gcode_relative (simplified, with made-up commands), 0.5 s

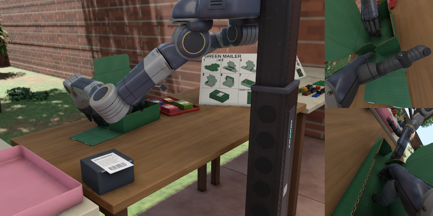R 534 -50 797, 18 -1 -98, 15 99 2, 55, tips 12 13 123, 19 85 125, 4 81 125, -12 82 122, -27 84 109. L 552 187 802, -5 12 -99, -35 93 13, 96, tips 123 -4 33, 26 -140 100, 4 -153 103, -19 -143 100, -38 -122 87. Base. Camera -386 1028 1255, 55 -79 -28, -82 -57 -3

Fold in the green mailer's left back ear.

T1 G91 G1 X0.0 Y0.0 Z0.0 A0.0 B0.0 C0.0 S54.1
T2 G91 G1 X16.5 Y32.6 Z-0.4 A-1.9 B-0.6 C-9.3 S96.0
T2 M100 (middle) 0.3 1.6 1.9
